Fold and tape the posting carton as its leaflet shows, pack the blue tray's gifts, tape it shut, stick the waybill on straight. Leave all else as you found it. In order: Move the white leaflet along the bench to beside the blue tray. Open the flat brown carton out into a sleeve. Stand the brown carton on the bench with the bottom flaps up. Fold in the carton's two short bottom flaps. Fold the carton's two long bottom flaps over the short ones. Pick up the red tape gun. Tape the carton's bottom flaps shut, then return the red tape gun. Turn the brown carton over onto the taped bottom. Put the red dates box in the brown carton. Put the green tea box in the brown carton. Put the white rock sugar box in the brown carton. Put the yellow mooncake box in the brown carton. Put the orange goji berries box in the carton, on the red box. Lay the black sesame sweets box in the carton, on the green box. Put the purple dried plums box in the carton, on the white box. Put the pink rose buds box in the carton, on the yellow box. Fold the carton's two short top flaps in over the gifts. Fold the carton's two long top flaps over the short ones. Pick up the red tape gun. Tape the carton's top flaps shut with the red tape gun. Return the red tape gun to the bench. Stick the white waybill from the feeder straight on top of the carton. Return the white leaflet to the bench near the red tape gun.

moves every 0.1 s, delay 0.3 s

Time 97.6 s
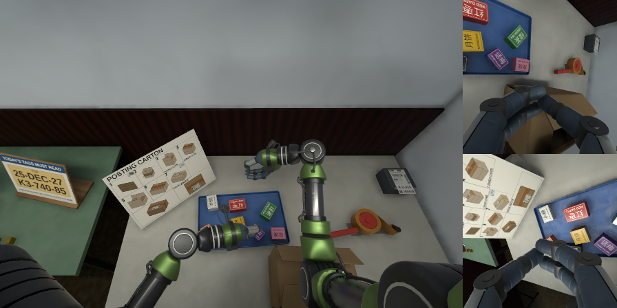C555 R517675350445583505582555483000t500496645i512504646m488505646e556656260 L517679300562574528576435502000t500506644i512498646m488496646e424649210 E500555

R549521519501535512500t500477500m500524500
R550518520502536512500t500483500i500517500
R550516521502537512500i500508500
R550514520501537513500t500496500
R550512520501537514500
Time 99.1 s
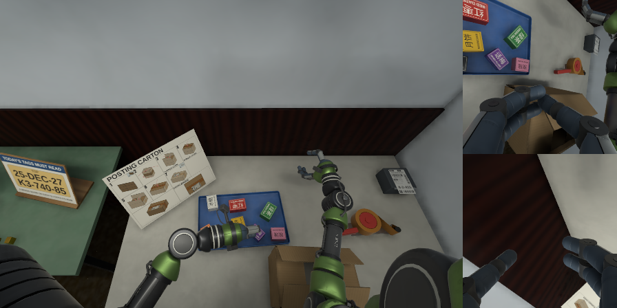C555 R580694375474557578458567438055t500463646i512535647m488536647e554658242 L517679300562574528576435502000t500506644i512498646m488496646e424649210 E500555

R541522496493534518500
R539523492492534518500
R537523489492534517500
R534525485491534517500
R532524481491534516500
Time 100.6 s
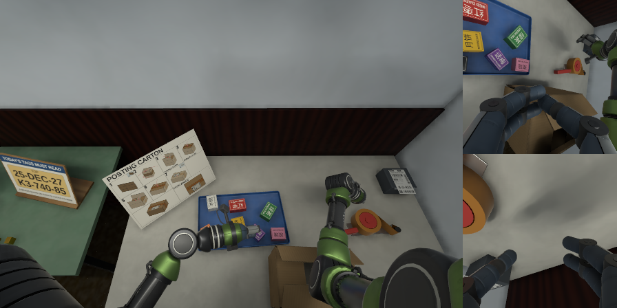C555 R627725350528588537418501558055t500463646i512535647m488536647e563656262 L517679300562574528576435502000t500506644i512498646m488496646e424649210 E500555

R509505453489532518500
R508502454490532519500
R506500460492528517500
R504498468493522515500
R502498481496513509500
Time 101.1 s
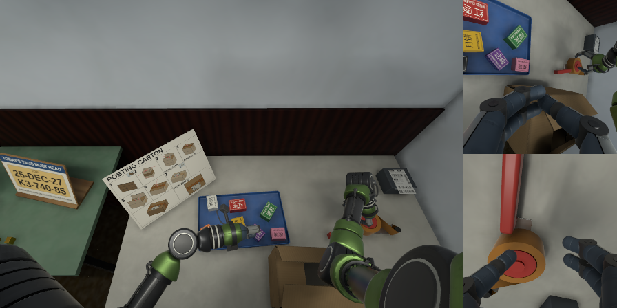C555 R632729327513599508462498592055t500463646i512535647m488536647e572653269 L517679300562574528576435502000t500506644i512498646m488496646e424649210 E500555

R501498491498506505500
hold
hold
hold
hold
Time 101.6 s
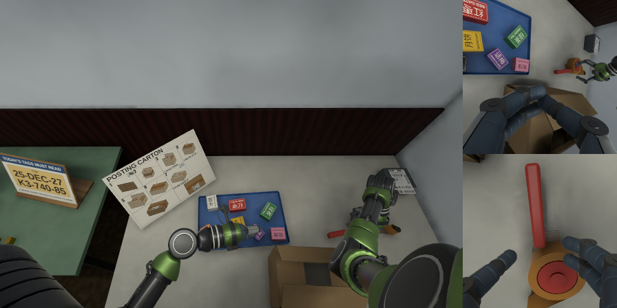C555 R633729319500600500482500598055t500463646i512535647m488536647e577651271 L517679300562574528576436502000t500506644i512498646m488496646e424649210 E500555

hold
hold
R499499499
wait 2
R499515499t500505500i500494500m500495500
R499531499500501499500
R499539499t500505500m500495500
R500537499t500505500i500494500m500495500
R500533499t500505500i500494500m500495500
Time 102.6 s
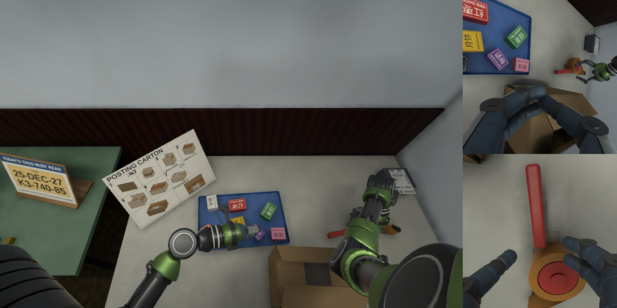C555 R633732319499600500482500598051t500465646i512533647m488534647e578650273 L517679300562574528576436502000t500506644i512498646m488496646e424649210 E500555

R499528499t500506500i500494500m500494500
R499517499t500506500i500494500m500494500
Rt500506500i500494500m500494500
Rt500506500i500494500m500494500
Rt500506500i500494500m500494500
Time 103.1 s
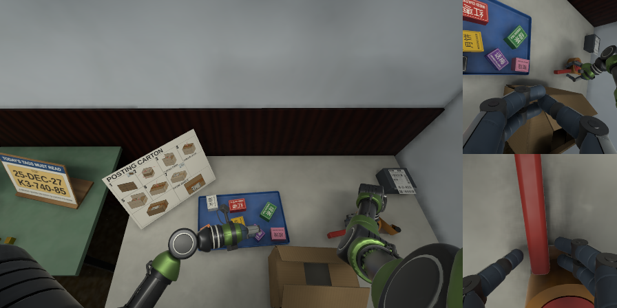C555 R633748319500600500483500598035t500473646i512524647m488526647e584646280 L517679300562574528576436502000t500506644i512498646m488496646e424649210 E500555

Rt500506500i500494500m500494500
Rt500506500i500494500m500494500
Rt500501500i500499499m500494500
Rt500506497i500494497m500496498
Rt500515494i500488495m500490496
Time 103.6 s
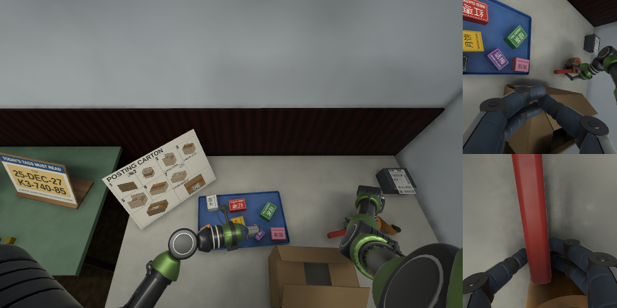C555 R633749319500600500482500598020t500481646i512518647m488518647e584646280 L517679300562574528576436502000t500506644i512498646m488496646e424649210 E500555

Rt500522490i500482493m500484493
Rt500523489i500481492m500483493
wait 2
Rt500521490m500483493
hold
R499498499500499501500
